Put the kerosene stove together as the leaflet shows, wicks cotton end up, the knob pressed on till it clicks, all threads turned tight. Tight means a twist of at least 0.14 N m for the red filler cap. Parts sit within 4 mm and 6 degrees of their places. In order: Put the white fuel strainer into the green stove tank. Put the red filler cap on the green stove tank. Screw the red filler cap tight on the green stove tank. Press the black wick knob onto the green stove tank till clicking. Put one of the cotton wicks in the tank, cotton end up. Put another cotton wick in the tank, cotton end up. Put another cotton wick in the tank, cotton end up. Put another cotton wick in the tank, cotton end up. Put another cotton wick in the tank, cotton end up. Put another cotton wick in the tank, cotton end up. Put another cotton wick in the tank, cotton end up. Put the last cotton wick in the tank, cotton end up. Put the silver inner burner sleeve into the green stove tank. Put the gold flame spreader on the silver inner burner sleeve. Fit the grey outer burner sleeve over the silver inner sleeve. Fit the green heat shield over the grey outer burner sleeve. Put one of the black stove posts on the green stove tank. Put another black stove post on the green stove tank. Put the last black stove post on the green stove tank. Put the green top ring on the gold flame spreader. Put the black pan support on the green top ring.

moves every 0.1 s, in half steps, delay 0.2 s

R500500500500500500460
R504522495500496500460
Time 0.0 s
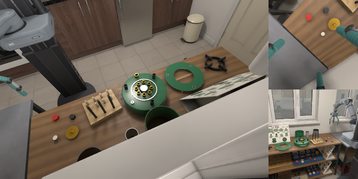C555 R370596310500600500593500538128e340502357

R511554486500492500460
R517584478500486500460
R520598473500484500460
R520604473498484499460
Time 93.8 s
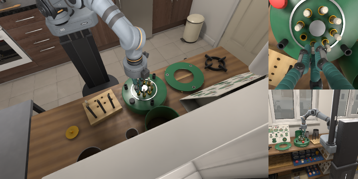C555 R491641350500600500598500518011e451538381

R500502500500500500510
hold
hold
hold
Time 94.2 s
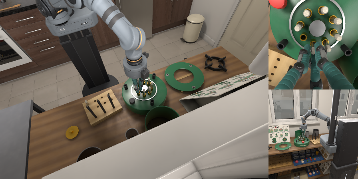C555 R491642350500600500598500518015e451538381

R500482500
R500450500e486478505
R483430500e474458505
R452430494
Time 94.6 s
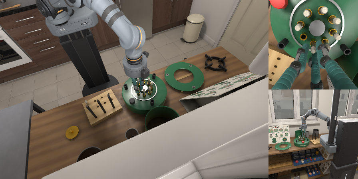C555 R491639350500600500598500518021e451537381

R424452491
R407478491
R398498489
R397510491
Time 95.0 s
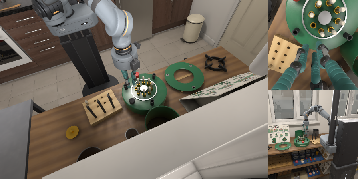C555 R483627349500600499598500518021e441526382

R397514491
R398514489
R398514489
R397516491
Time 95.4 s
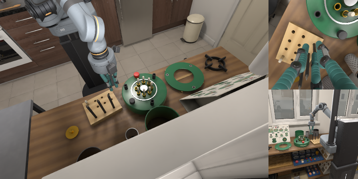C555 R458628347500600499598500518021e426518379

R398518489502500501500
R400520491
R403528490
R407540491
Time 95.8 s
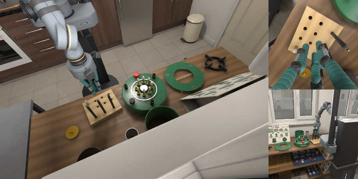C555 R436632344500600500598500518021e412515376

R426552492
R454558495
R480546497
R493522500
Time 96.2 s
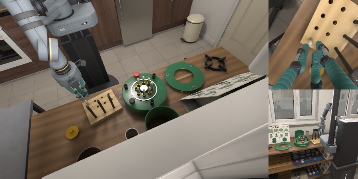C555 R418641343500600500598500518021e402517371

hold
hold
hold
R500512500
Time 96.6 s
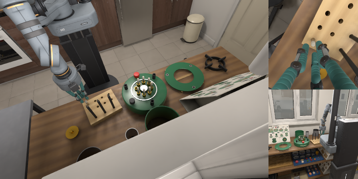C555 R416646343500600500598500518021e401521368

R499524502
R500544500
R500554500
R500538500
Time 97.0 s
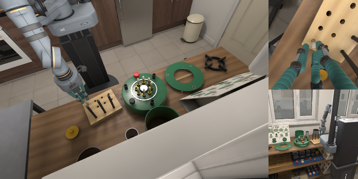C555 R416649343500600500598500518021e402523367

hold
hold
hold
R500500500500500500487
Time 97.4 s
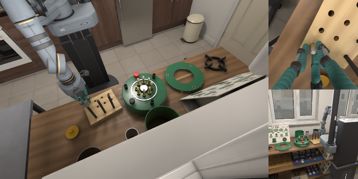C555 R416656343500600500598500518021e404529365

hold
hold
R500500500
hold
hold
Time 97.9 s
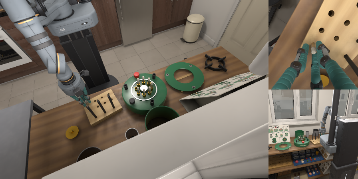C555 R416656343500600500598500518021e404529365

hold
hold
hold
hold
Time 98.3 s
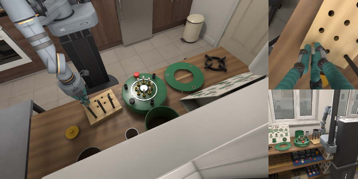C555 R416656343500600500598500518012e404529365

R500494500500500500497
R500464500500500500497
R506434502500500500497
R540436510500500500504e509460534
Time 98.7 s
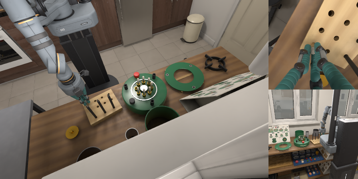C555 R416656343500600500598500518011e404528365

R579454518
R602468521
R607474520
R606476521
